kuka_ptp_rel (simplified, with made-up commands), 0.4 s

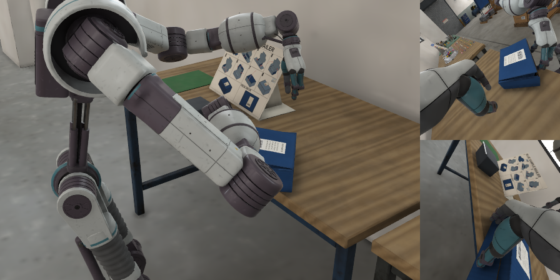R joints 56 32 -87 121 18 -62 17, 461 97 849, 32 -12 -94, 34 94 -1, 110, tips 22 -7 154, 30 123 155, 6 124 154. L joints 59 39 -40 81 89 -87 -64, 712 237 1001, 0 0 -100, 0 100 0, 22, tips 22 -29 153, 22 -88 155, 9 -55 92. Torso joints 557. Base. Camera -28 -1406 1741, 22 86 -47, 97 -26 -2

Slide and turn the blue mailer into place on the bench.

R: PTP_REL {A1 4.77, A2 3.78, A3 -1.90, A4 -2.47, A5 8.76, A6 9.27, A7 -9.06}
R: GRIP(109.4)
R: SET_thumb({thumb_x -0.9, thumb_y -0.1, thumb_z -1.0})
L: GRIP(21.4)
